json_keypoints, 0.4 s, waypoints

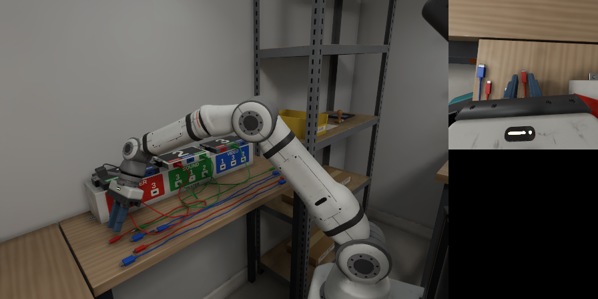R 691 178 48, 11 48 -87, 97 -23 0, 22. Camera 94 611 481, 44 -84 -31, -89 -45 -5
{"arm": {"points": [677.8, 120.3, 152.6, 670.5, 183.0, 48.4, 711.2, 173.5, 48.2]}}

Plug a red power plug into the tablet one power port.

{"arm": {"points": [678.9, 119.4, 118.1, 671.2, 182.9, 14.4, 712.0, 173.8, 14.2]}}
